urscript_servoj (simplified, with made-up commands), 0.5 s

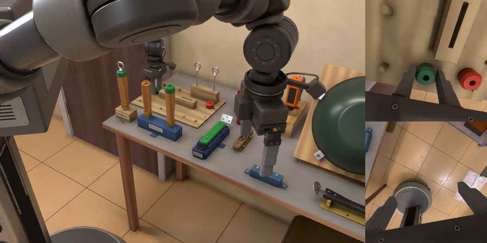R joints 126 35 -127 97 -72 27 147, 543 -326 369, 0 0 -100, 0 -100 0, 110. L joints 76 65 -120 83 -47 -1 -113, 412 563 15, 0 0 -100, -66 -75 0, 36. Torso joints 765. Base. Camera 337 -793 771, 12 81 -57, 99 -14 0
right: servoj([2.2015, 0.6143, -2.2200, 1.6970, -1.2551, 0.4671, 2.5617])
right: rq_move(0)
left: servoj([1.3193, 1.1360, -2.0909, 1.4433, -0.8193, -0.0197, -1.9671])
left: rq_move(172)
set_torso([0.765])
set_base([0.000, 0.000, 0.0000])

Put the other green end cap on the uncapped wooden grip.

right: servoj([2.2026, 0.6162, -2.2197, 1.6996, -1.2551, 0.4664, 2.5624])
left: servoj([1.3609, 1.1620, -2.0816, 1.4884, -0.8664, -0.0318, -1.9583])
left: rq_move(198)
set_base([0.000, 0.000, 0.0002])
